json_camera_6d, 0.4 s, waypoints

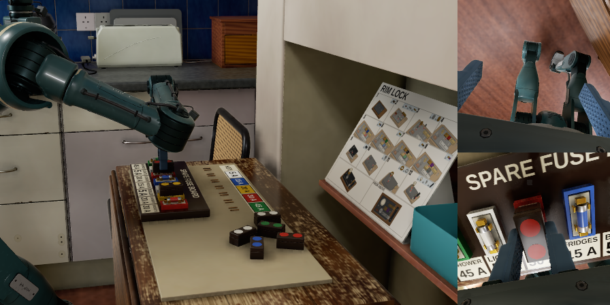R -178 29 1625, -1 96 27, 21 27 -94, 26. L -565 -254 1675, -1 96 27, 80 17 -57, 110. Base. Camera 1294, 1 -96 -27
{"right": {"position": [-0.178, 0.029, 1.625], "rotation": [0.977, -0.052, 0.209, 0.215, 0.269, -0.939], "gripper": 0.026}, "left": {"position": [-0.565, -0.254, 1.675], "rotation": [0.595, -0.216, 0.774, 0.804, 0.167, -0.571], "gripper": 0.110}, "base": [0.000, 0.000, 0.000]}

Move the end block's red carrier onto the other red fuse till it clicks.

{"right": {"position": [-0.178, 0.033, 1.626], "rotation": [0.978, -0.051, 0.203, 0.210, 0.276, -0.938], "gripper": 0.000}, "left": {"position": [-0.565, -0.254, 1.675], "rotation": [0.595, -0.216, 0.774, 0.803, 0.167, -0.571], "gripper": 0.110}, "base": [0.000, 0.000, 0.000]}
